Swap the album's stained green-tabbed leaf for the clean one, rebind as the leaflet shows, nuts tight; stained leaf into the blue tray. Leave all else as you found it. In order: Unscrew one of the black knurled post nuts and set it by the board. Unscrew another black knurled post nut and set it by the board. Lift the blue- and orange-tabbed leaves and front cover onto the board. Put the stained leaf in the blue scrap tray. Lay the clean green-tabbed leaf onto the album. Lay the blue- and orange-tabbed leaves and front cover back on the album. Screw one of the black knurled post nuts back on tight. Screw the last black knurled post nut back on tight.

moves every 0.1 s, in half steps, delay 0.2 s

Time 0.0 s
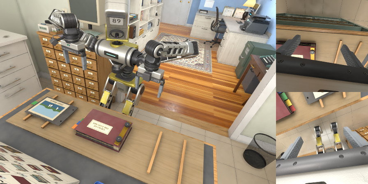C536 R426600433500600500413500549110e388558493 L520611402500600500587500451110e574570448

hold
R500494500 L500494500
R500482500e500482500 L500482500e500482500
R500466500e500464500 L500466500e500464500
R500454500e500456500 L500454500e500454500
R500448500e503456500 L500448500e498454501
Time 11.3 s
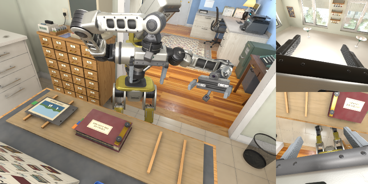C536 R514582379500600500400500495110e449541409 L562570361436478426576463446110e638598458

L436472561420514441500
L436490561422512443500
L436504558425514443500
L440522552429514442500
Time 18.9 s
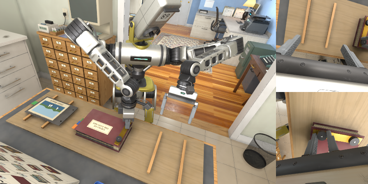C536 R498643376500600500526500404025e443549402 L548618366484590460407500537110e616555428

R500500500500382500500
R500500500500382500500
R500500500500382500500
R500500500500382500500
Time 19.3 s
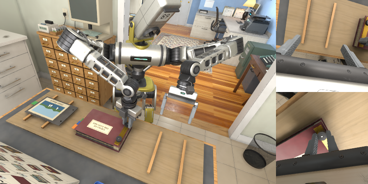C536 R498643376500600500591500458024e437557399 L548618366484590460407500537110e616555428

R500500500500384500500e489520493
R500500500500384500500
R500500500500384500500
R500500500500384500500
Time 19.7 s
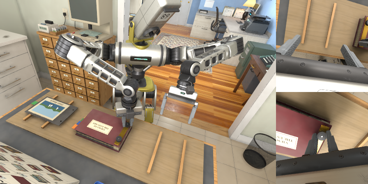C536 R498643376500600500590500544024e434562398 L548618366484590460407500537110e616555428

R500500500500384500500e492516496
R500500500500384500500
R500500500500384500500
R500500500500384500500
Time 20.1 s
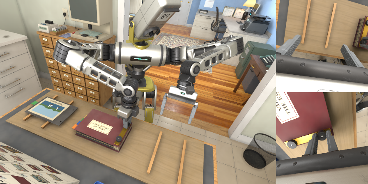C536 R498643376500600500524500597024e432567397 L548618366484590460407500537110e616555428

R500500500500382500500e497512497
R500500500500382500500
R500500500500384500500
R500500500500384500500
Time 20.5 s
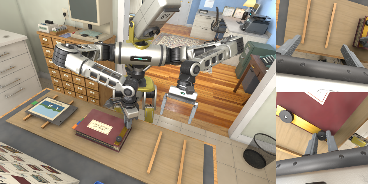C536 R498643376500600500441500580024e431570396 L548618366484590460407500537110e616555428

R500500500500384500500e496510498
R500500500500384500500
R500500500500384500500
R500500500500384500500
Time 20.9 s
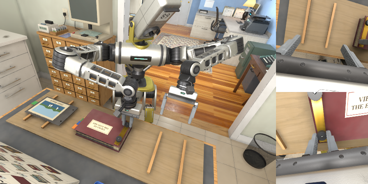C536 R498643376500600500400500506024e430573395 L548618366484590460407500537110e616555428

R500500500500384500500e497508500
R500500500500392500511
R500500500500432500500
R500500500500484500500
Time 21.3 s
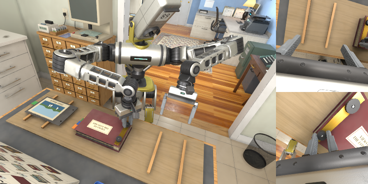C536 R498643376500600500430500429035e430576395 L548618366484590460407500537110e616555428

R500500500500544500500
R500500500500592500500e501488502
R500500500500612500500
R500500500500616500500
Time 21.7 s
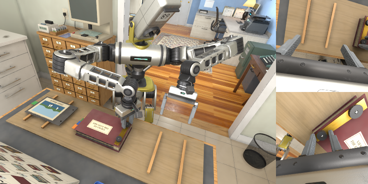C536 R498643376500600500414500448035e430575395 L548618366484590460407500537110e616555428

R500500500500616500500e504488502
R500500500500616500500
R500500500500616500500
R500500500500616500500e505482503
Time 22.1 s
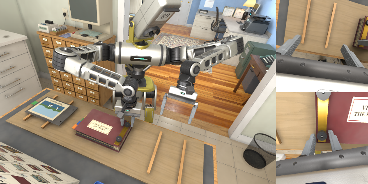C536 R498643376500600500405500532035e430572396 L548618366484590460407500537110e616555428

R500500500500616500500
R500498500500616500500
R500500500500618500500
R500500500500616500500e508480504
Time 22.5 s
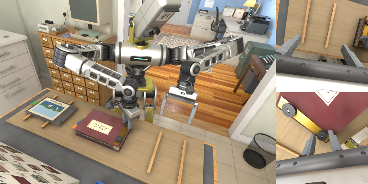C536 R498643376500600500464500593035e431569396 L548618366484590460407500537110e616555428

R500500500500616500500
R500500500500616500500
R500500500500616500500
R500500500500616500500e511476507
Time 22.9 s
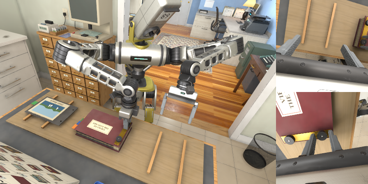C536 R498643376500600500549500587035e433566397 L548618366484590460407500537110e616555428

R500500500500616500500
R500500500500616500500
R500500500500616500500
R501500502500616500500
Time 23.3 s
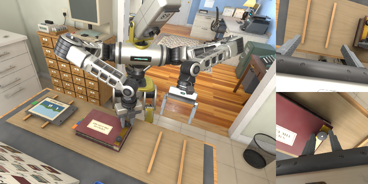C536 R498643375500600500598500518035e435561398 L548618366484590460407500537110e616555428

R501500502500616500500e518472509
R500498500500616500500
R500500500500616500500
R500500500500616500500
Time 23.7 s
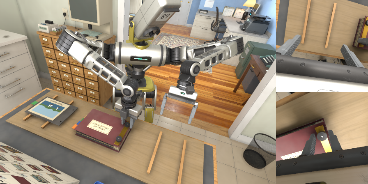C536 R498643376500600500577500436035e438555400 L548618366484590460407500537110e616555428

R500500500500616500500
R500500500500608500500
R500500500500568500500
hold
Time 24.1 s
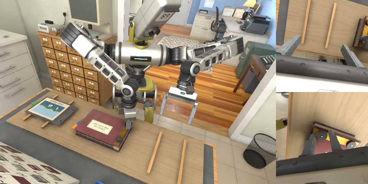C536 R498643376500600500502500400035e443550402 L548618366484590460407500537110e616555428

hold
hold
R500500500501452502465
R499500498501402502500
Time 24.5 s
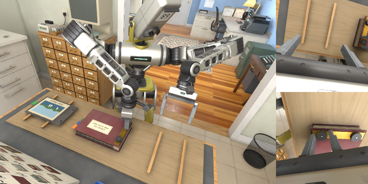C536 R498643376500600500491500400035e443549403 L548618366484590460407500537110e616555428

R499502498502384499500e478526489
R499500498500384500500
R499500498500384500500
R499500498500384500500
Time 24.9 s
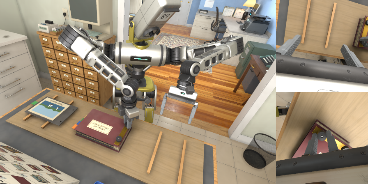C536 R498643376500600500565500424025e439554400 L548618366484590460407500537110e616555428

R499500498500384500500
R499500498500384500500
R499500498498384501500
R499500498498384501500e493516495
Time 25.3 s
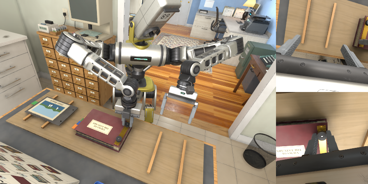C536 R498643376500600500600500501025e435561398 L548618366484590460407500537110e616555428

R499500498500384500500
R499500498500384500500
R499500498498384501500
R500500500498384501500e495514497
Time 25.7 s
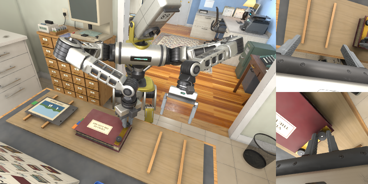C536 R498643376500600500563500578025e433565397 L548618366484590460407500537110e616555428

R500500500500384500500
R500500500500384500500
R500500500500384500500e495512497
R500500500500382500500
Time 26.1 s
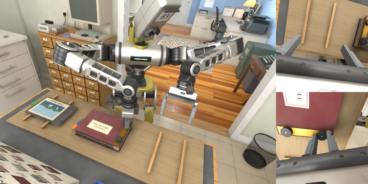C536 R498643376500600500481500598025e431569396 L548618366484590460407500537110e616555428

R500500500499382498500
R500500500500384500500
R500500500500384500500e499510498
R500500500500384500500
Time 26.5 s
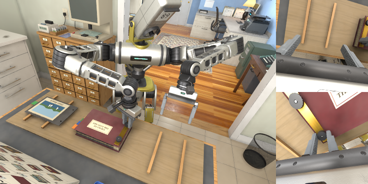C536 R498643375500600500412500548025e430572395 L548618366484590460407500537110e616555428

R500500500500384500500
R500500500500384500500
R500500500500384500500e499508498
R500500500500392500510
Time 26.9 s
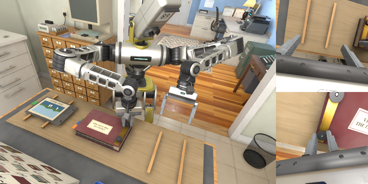C536 R498643375500600500407500463025e430575395 L548618366484590460407500537110e616555428

R500500500500432500500
R500500500500476500500
hold
R500500500500508500500
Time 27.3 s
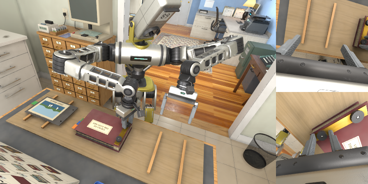C536 R498643375500600500438500422035e429576395 L548618366484590460407500537110e616555428

R500500500500548500500
R500500500500592500500e500488503
R500500500500612500500
R500500500500616500500
